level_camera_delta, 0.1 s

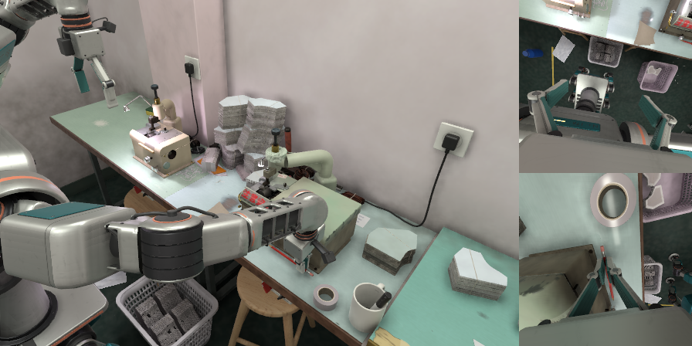R 123 765 647, 7 98 21, -67 20 -72, 5. L -428 354 858, 0 100 0, 74 0 -67, 144. Camera 796, 0 57 82, 100 0 0

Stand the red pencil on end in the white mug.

R511458473495488484495 L499500500500500500500
